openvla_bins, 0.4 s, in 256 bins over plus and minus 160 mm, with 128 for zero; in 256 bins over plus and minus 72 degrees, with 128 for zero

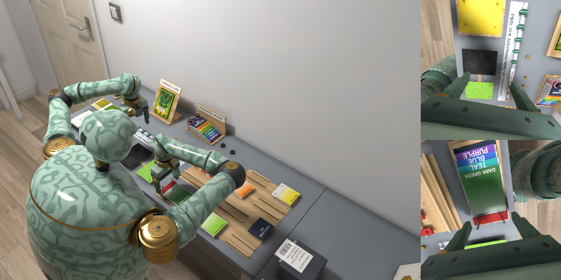R -171 174 1372, 0 75 67, -65 51 -57, 88. L -313 -62 1467, 0 74 67, 77 -43 47, 88. Base. Camera 1096, 0 -74 -67

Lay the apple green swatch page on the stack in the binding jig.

165 133 88 128 128 128 203 128 128 128 128 128 128 203 128 128 128
